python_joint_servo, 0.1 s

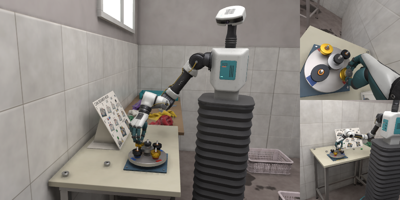R joints -4 36 113 22 -71 25, 432 -386 946, 0 1 -100, 98 -18 0, 23, tips 12 29 124, 24 66 125, 7 67 125, -10 40 61, -21 39 55. Torso joints 450. Base. Camera 1445 43 1379, -92 -35 -20, -36 93 2
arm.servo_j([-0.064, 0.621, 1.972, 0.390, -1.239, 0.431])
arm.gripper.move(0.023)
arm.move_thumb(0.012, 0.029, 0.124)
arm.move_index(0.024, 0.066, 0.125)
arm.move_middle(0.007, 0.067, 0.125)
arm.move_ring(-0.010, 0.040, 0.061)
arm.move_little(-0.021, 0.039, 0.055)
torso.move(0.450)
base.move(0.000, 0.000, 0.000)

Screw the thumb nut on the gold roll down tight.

arm.servo_j([0.047, 0.358, 1.911, -0.075, -1.472, 0.758])
arm.gripper.move(0.007)
arm.move_thumb(0.019, 0.039, 0.121)
arm.move_index(0.023, 0.061, 0.124)
arm.move_middle(0.006, 0.061, 0.123)
arm.move_ring(-0.010, 0.040, 0.059)
arm.move_little(-0.021, 0.039, 0.054)
base.move(0.000, 0.000, -0.001)
